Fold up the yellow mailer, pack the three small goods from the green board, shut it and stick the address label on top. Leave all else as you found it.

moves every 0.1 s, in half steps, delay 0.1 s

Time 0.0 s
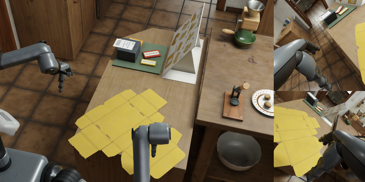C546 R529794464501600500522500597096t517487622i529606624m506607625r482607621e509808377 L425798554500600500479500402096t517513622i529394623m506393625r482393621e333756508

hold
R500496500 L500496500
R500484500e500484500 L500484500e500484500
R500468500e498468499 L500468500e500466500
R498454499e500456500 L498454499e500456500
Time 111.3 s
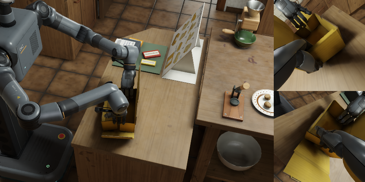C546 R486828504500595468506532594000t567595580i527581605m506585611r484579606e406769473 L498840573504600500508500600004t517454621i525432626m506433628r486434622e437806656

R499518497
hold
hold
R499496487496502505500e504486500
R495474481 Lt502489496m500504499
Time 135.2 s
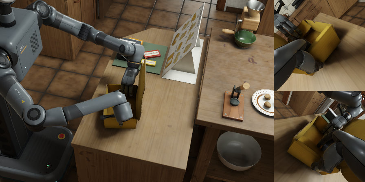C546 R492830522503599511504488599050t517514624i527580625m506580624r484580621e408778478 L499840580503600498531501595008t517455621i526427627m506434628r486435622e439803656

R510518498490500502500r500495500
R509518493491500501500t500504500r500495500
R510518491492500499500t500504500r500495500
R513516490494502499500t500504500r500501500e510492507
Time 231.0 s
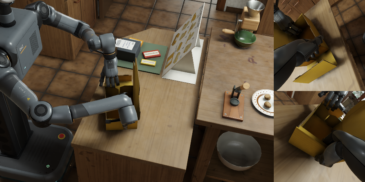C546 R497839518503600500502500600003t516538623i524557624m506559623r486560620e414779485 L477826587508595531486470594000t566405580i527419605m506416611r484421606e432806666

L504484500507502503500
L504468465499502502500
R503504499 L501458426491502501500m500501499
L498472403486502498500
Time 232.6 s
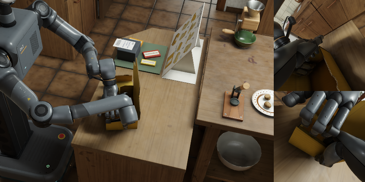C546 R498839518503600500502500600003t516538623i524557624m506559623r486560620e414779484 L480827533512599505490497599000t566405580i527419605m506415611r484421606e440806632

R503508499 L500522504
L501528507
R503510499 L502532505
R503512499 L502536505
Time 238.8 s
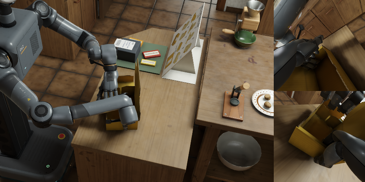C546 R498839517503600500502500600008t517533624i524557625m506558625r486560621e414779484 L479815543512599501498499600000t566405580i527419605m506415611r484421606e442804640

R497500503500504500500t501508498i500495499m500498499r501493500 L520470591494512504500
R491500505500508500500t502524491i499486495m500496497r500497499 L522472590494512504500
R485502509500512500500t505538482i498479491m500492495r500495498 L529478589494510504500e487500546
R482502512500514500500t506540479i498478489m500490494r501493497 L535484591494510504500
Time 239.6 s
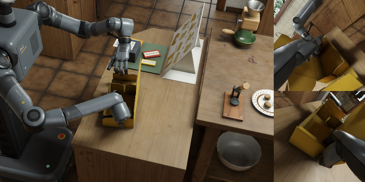C546 R493839522503600499517500598003t516535623i524554624m506555624r487556621e407780478 L492805584506599487514512598000t566405580i527419605m506415611r484421606e437803662

R486502512500512500500 L524496550497506501500
R490502509501508498500 L508498517
R494502504 L502500501500500500500
hold
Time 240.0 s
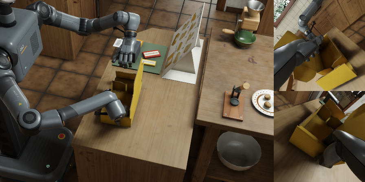C546 R490839524504600499525500597003t516535623i524554624m506555624r487556621e403780475 L497804593505599485518514597000t566405580i527419605m506415611r484421606e437801666

hold
hold
Lt503503501i500499502
Lt512521513i500494511m500497503r500499502
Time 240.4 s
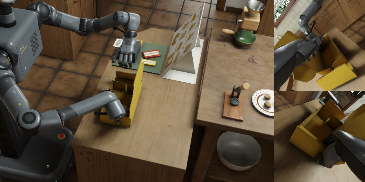C546 R490839524504600499525500597003t516535623i524554624m506555624r487556621e403780475 L497804593505599484518514597000t566405580i527419605m506415611r484421606e437801666

Lt507552532i501485518m500491509r500493508
Lt479578541i501482515m500485511r499483513
Lt442584529i501487507m500486509r498480512
Lt446558512r499484506
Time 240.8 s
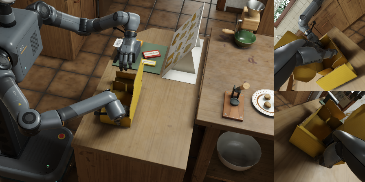C546 R490839524504600499525500597003t517535623i524554625m506555624r487556621e403780475 L497804593505599484518514597050t565468619i529399624m506402621r483407617e437801666

Lt467531498i500496499m500493502
Lt487512497r500495500
Ri498477488m500491495
hold
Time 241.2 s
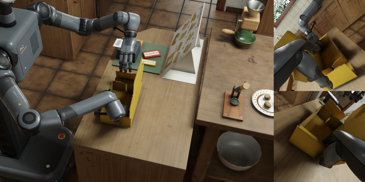C546 R490839524504600499525500597003t517535623i524554625m506555624r487556621e403780475 L497804593505599485518514597096t518512622i529394623m506393625r482394621e437801666

hold
hold
R500502500500500500500
hold
hold
hold
hold
hold
hold
hold
hold
hold
hold
hold
hold
hold
Rt507537481i498476488m500491496
hold
hold
hold
hold
hold
hold
hold
hold
hold
hold
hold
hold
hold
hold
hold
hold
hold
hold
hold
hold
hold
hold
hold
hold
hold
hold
Rt507537481i498476486m500492496
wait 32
L512522538489504504500t500491502i499508502m500503500r500504500
L526544576479508508500t500485502i499514502m500509500r501510500
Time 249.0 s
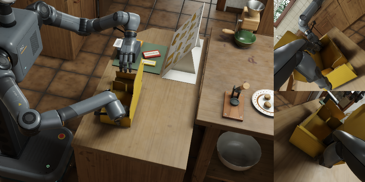C546 R490839524503600500525500597003t517535623i524554624m506555624r487555621e403780475 L497804593505599485518514597096t517513622i529394623m506393625r482393621e437801666

L531560590476508509500t500484501i499515501m500512500r501513500
L529568580478508510500t500488500i499511500m500512500r501513500
L519582552486506507500t500490500i499510500m500512500r501513500
L509588524495502502500i499510500m500512500r501512500
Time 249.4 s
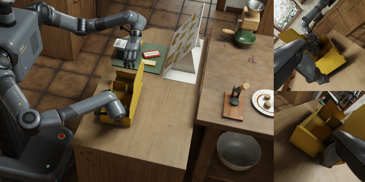C546 R490839524503600499525500597003t517535623i524554624m506555624r487555621e403780475 L502816609497595468522532592071t517495624i527411625m506405625r483407621e432804669

L501562494t500494500i500504500m500511500r500505500
L495522472i500503500m500505500r500504500
Rt507536482i498475487m500493497r500494497 L492492457505500498500i500502500m500500499
L489480450508500497500t500488499i499509499m500502499
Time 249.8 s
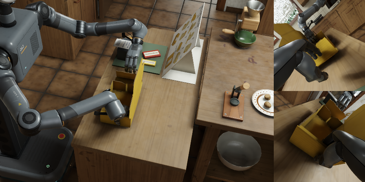C546 R490839524503600500525500597003t517535623i524554624m506555624r487555621e403780475 L503828610495594466523534591053t517488624i527419625m506418625r484417621e430807668

L489476445510500498500t500498500i500502500m500501500
L490482443510500498500t500502500i500498500m500502501
L490488443507500499500
L490494441507500499500
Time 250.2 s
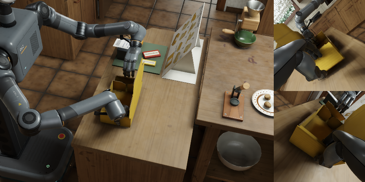C546 R490839524503600500525500597003t517535623i524554624m506555624r487555620e403780475 L500824598497596472524528593046t517484624i526422625m506419624r484419621e432807664

L490502443510500498500i500498500
L490508443510500498500i500499500
L490512448508498497500
L491516455508498497500
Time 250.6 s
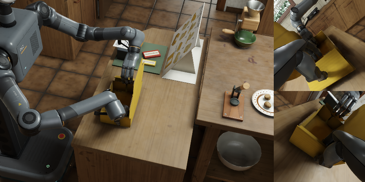C546 R490839524503600500525500597003t517535623i524554624m506555624r487555620e403780475 L498824586498598479524521595050t517486624i527420625m506420625r484419621e434807659

L498516469507500499500
L503520477507500499500t500494500
L504520486t500489500
Lt499486500
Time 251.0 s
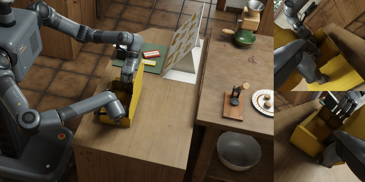C546 R490839524503600499525500597003t517535623i524554624m506555624r487555620e403780475 L498826580501599486523513596060t518497623i527420625m506420625r484419621e436806656

Lt498483500
Lt498481500
Lt498479499
Lt499478499
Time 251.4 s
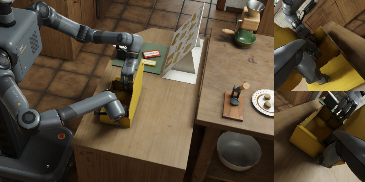C546 R490839524503600499525500597003t517535623i524554624m506555624r487555620e403780475 L498826580501599488523512597060t518496623i527420625m506420625r484419621e437806656

R504502502 Lt500478499
hold
Lt500497500
Lt500502500
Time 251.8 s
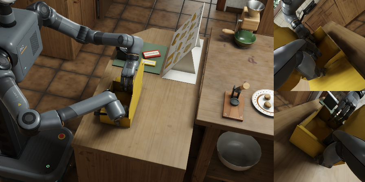C546 R490839524503600500525500597003t518535623i524554624m506555624r487555620e403780474 L498828579500599486523513596038t516474623i527420625m506420625r484419621e436807655

R502502501 L501500503t500505500
Lt501507501
Lt501508501
L500502500t501508501
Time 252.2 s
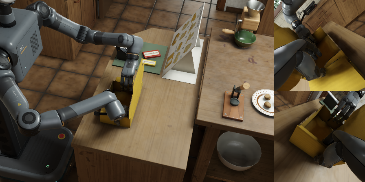C546 R490839524503600500525500597003t517535623i524554624m506555624r487555620e403780475 L498828579500599486523514596041t516478623i527420625m506420625r484419621e436807656

Lt500507500
R501502498 L501502498t500506500
hold
L501496498t500505500i500498500m500498500r500498500
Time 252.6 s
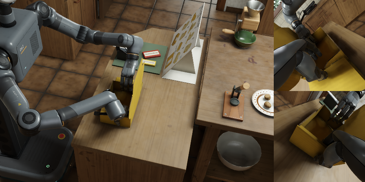C546 R490839524503600500525500597003t517535623i524554624m506555624r487555620e403780475 L498828579500599486523514596050t517486624i527420625m506420625r484419621e436807656

L500480496t500510500i501493500m500492500r499493500
L500460496t500516499i501488500m500487500r499488500
L501434509t500516500i501484500m500484500r499484500
L504418532498498499500i501488500m500487500
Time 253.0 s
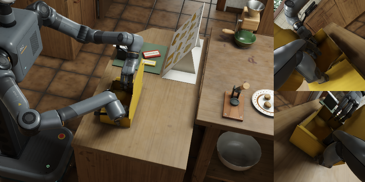C546 R490839524503600500525500597003t518535623i524554624m506555624r487555620e403780475 L498824578501599486523514596068t517497624i527413625m506413625r484412621e437806655

L509426560499498497500t500504500r499493500
Rt505536482i498474486r500496498 L510448578i500498500
L507474555t500499500
L503492519500500500500
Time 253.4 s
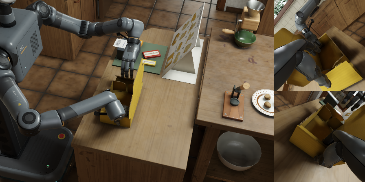C546 R490839524503600500525500597003t517535623i524554624m506555624r487555620e403780475 L499809590502599485522514596090t517507624i528400625m506400625r483400621e439801661

hold
hold
hold
hold
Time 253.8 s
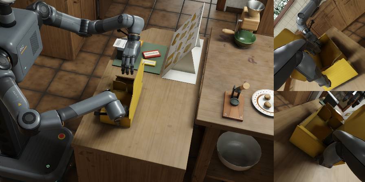C546 R490839524503600500525499597003t517535623i524554624m506555624r487555620e403780475 L500808592502599485522514596090t517506624i528400625m506400625r483400621e439801663

L500530500488502503500t500506499i501495499m500494500r499494500
L499558502478504506500t500507498i501494498m500493499
L500570504473504506500r500495500
L500570504473504506500m500498500
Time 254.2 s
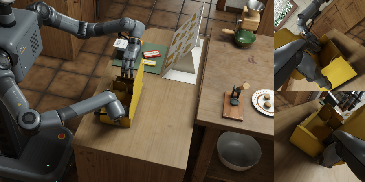C546 R490839524503600500525500597003t517535623i524554624m506555624r487555620e403780475 L499815592499597475524525594096t517512622i529396624m506394625r482395621e436804663

L499574502481502505500
L501574503490502502500
L502566501496500500500
L501550498
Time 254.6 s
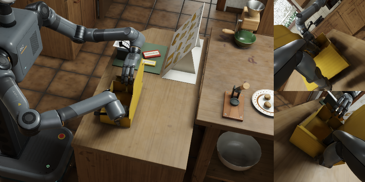C546 R490839524503600500525500597003t517535623i524554624m506555624r487555620e403780474 L499831592496593463525537589096t517513622i529398625m506393625r482393621e430811661

L498526490500500500500
L494510482i500497499
L495496481i500497499
L497482481
